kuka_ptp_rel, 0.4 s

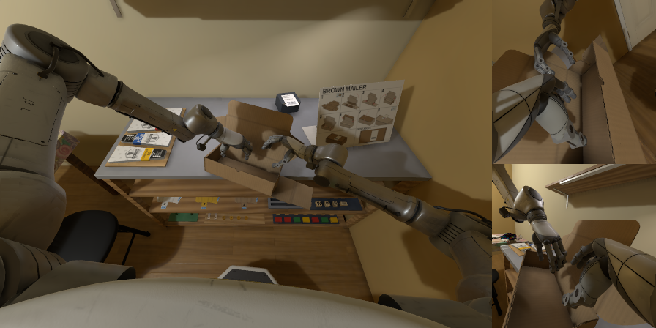R joints 30 49 -54 114 48 -19 38, 587 -53 950, 1 66 -75, 78 47 42, 64, tips 12 11 134, 25 91 135, 6 91 135, -12 91 131. L joints 89 49 -126 97 -4 10 75, 600 93 918, 12 1 -99, -10 100 0, 80, tips 11 -3 134, 25 -98 136, 6 -99 136, -12 -99 131. Torso joints 801. Base. Head 5 53. Camera 130 5 1491, 60 6 -80, 9 -100 0

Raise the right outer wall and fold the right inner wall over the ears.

R: PTP_REL {A1 -13.13, A2 -4.40, A3 11.99, A4 3.23, A5 -7.83, A6 -5.19, A7 11.67}
R: GRIP(64.1)
L: PTP_REL {A1 -6.13, A2 -3.01, A3 2.02, A4 -4.25, A5 -0.23, A6 -1.67, A7 -2.66}
